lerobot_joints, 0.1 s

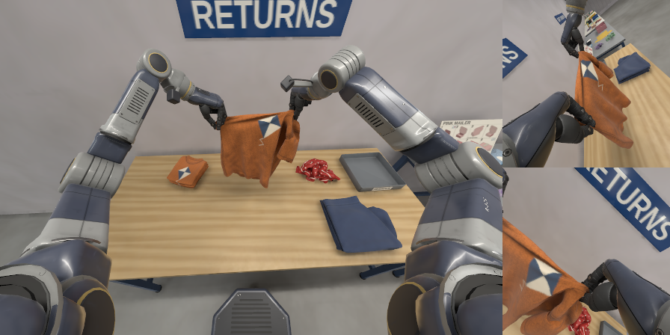R joints 35 89 -66 81 60 -76 33, 636 -151 1362, 13 2 -99, 98 17 14, 0, tips 14 39 125, 25 49 125, 6 49 125, -10 43 56, -22 42 51. L joints 25 81 -49 56 89 -87 -44, 618 119 1332, 3 -8 -100, -33 94 -9, 0, tips 13 -40 125, 24 -47 125, 6 -52 126, -10 -43 56, -22 -42 51. Torso joints 825. Base. Head 0 49. Camera 114 0 1683, 66 0 -75, 0 -100 0
{"right_j1.pos": 35.1, "right_j2.pos": 89.4, "right_j3.pos": -66.4, "right_j4.pos": 81.4, "right_j5.pos": 60.4, "right_j6.pos": -75.6, "right_j7.pos": 33.3, "right_grip.pos": 0, "right_thumb_x.pos": 14.2, "right_thumb_y.pos": 39.4, "right_thumb_z.pos": 125.0, "right_index_x.pos": 24.6, "right_index_y.pos": 48.9, "right_index_z.pos": 125.3, "right_middle_x.pos": 5.8, "right_middle_y.pos": 49.2, "right_middle_z.pos": 125.5, "right_ring_x.pos": -10.5, "right_ring_y.pos": 43.0, "right_ring_z.pos": 55.8, "right_little_x.pos": -21.9, "right_little_y.pos": 41.9, "right_little_z.pos": 51.2, "left_j1.pos": 25.5, "left_j2.pos": 81.3, "left_j3.pos": -49.5, "left_j4.pos": 55.9, "left_j5.pos": 88.6, "left_j6.pos": -87.3, "left_j7.pos": -44.5, "left_grip.pos": 0, "left_thumb_x.pos": 13.0, "left_thumb_y.pos": -39.5, "left_thumb_z.pos": 125.2, "left_index_x.pos": 24.1, "left_index_y.pos": -47.2, "left_index_z.pos": 124.7, "left_middle_x.pos": 6.3, "left_middle_y.pos": -52.5, "left_middle_z.pos": 126.1, "left_ring_x.pos": -10.4, "left_ring_y.pos": -42.6, "left_ring_z.pos": 55.9, "left_little_x.pos": -22.0, "left_little_y.pos": -41.8, "left_little_z.pos": 51.1, "t1.pos": 824.7, "forward.pos": 0.0, "left.pos": 0.0, "turn_left.pos": 0.0, "pan.pos": -0.1, "tilt.pos": 48.8}

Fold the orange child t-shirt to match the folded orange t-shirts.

{"right_j1.pos": 35.3, "right_j2.pos": 90.0, "right_j3.pos": -66.6, "right_j4.pos": 81.3, "right_j5.pos": 60.9, "right_j6.pos": -75.4, "right_j7.pos": 33.5, "right_grip.pos": 0, "right_thumb_x.pos": 20.9, "right_thumb_y.pos": 83.3, "right_thumb_z.pos": 98.9, "right_index_x.pos": 16.3, "right_index_y.pos": 28.6, "right_index_z.pos": 114.2, "right_middle_x.pos": 3.9, "right_middle_y.pos": 29.6, "right_middle_z.pos": 112.1, "right_ring_x.pos": -10.7, "right_ring_y.pos": 43.4, "right_ring_z.pos": 55.6, "right_little_x.pos": -21.3, "right_little_y.pos": 41.2, "right_little_z.pos": 51.5, "left_j1.pos": 25.4, "left_j2.pos": 81.4, "left_j3.pos": -49.1, "left_j4.pos": 55.8, "left_j5.pos": 88.4, "left_j6.pos": -87.6, "left_j7.pos": -44.4, "left_grip.pos": 0, "left_thumb_x.pos": 20.8, "left_thumb_y.pos": -83.0, "left_thumb_z.pos": 99.8, "left_index_x.pos": 16.3, "left_index_y.pos": -27.6, "left_index_z.pos": 114.5, "left_middle_x.pos": 4.0, "left_middle_y.pos": -30.2, "left_middle_z.pos": 112.7, "left_ring_x.pos": -10.6, "left_ring_y.pos": -42.9, "left_ring_z.pos": 55.8, "left_little_x.pos": -21.4, "left_little_y.pos": -41.0, "left_little_z.pos": 51.3, "t1.pos": 810.9, "forward.pos": 0.0, "left.pos": -0.1, "turn_left.pos": 0.0, "pan.pos": 0.1, "tilt.pos": 48.8}
